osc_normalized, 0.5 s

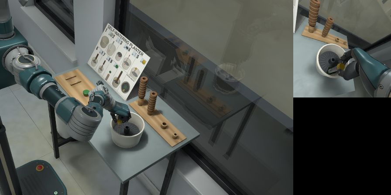R 406 -323 164, 1 1 -100, 91 -42 0, 18, tips 14 30 124, 24 62 125, 5 64 124, -11 43 56, -22 42 51. Base. Camera -267 -1147 1313, 52 52 -68, 77 -62 12

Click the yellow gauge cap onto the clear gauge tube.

[0.009, -0.004, 0.068, 0.000, 0.000, 0.000, 0.93, 0.001, -0.011, 0.006, 0.000, 0.000, 0.000, 0.000, 0.000, 0.000, 0.000, 0.000, 0.000, 0.000, 0.000, 0.000, 0.000, 0.000, 0.000]
